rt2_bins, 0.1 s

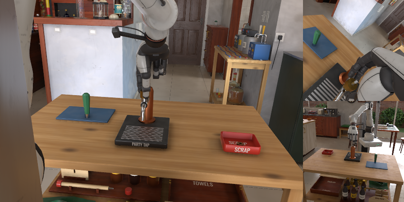R 537 -360 177, -1 -1 -100, 98 -20 -1, 39, tips 21 36 176, 34 97 178, 9 97 178, -14 57 94, -31 55 85. Camera -264 -118 443, 89 -30 -34, -31 -95 3

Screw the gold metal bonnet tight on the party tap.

0 128 128 128 128 128 154 181 128 128 128 128 128 128 128 128 128 128 128 128 128 128 128
